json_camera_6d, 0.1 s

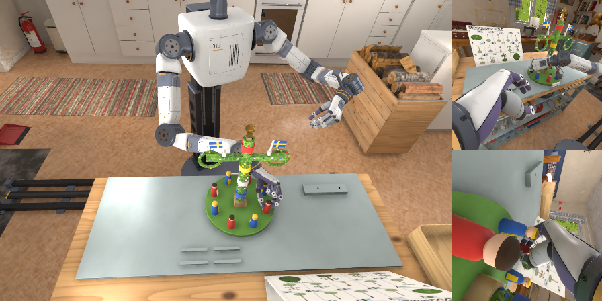R 156 199 956, -4 100 -7, 100 4 8, 18, tips 15 29 124, 24 63 126, 6 62 125, -11 42 57, -22 41 51. L 363 -124 1072, -74 48 47, 8 -63 78, 36, tips 15 -21 125, 24 -73 125, 6 -72 125, -10 -40 66, -22 -39 59. Base. Camera 891, 4 -69 -72
{"right": {"position": [0.156, 0.199, 0.956], "rotation": [-0.080, 0.066, 0.995, 0.996, 0.044, 0.077], "gripper": 0.018, "thumb": [0.015, 0.029, 0.124], "index": [0.024, 0.063, 0.126], "middle": [0.006, 0.062, 0.125], "ring": [-0.011, 0.042, 0.057], "little": [-0.022, 0.041, 0.051]}, "left": {"position": [0.363, -0.124, 1.072], "rotation": [-0.664, -0.615, -0.426, 0.083, -0.626, 0.775], "gripper": 0.036, "thumb": [0.015, -0.021, 0.125], "index": [0.024, -0.073, 0.125], "middle": [0.006, -0.072, 0.125], "ring": [-0.010, -0.040, 0.066], "little": [-0.022, -0.039, 0.059]}, "base": [0.000, 0.000, 0.000]}

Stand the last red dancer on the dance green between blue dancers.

{"right": {"position": [0.156, 0.198, 0.956], "rotation": [-0.081, 0.066, 0.995, 0.996, 0.042, 0.078], "gripper": 0.003, "thumb": [0.016, 0.036, 0.123], "index": [0.023, 0.059, 0.125], "middle": [0.006, 0.059, 0.124], "ring": [-0.011, 0.043, 0.057], "little": [-0.021, 0.041, 0.051]}, "left": {"position": [0.363, -0.124, 1.072], "rotation": [-0.663, -0.615, -0.426, 0.083, -0.626, 0.775], "gripper": 0.036, "thumb": [0.015, -0.022, 0.125], "index": [0.024, -0.073, 0.125], "middle": [0.006, -0.072, 0.125], "ring": [-0.010, -0.040, 0.066], "little": [-0.021, -0.039, 0.059]}, "base": [0.000, 0.000, 0.000]}
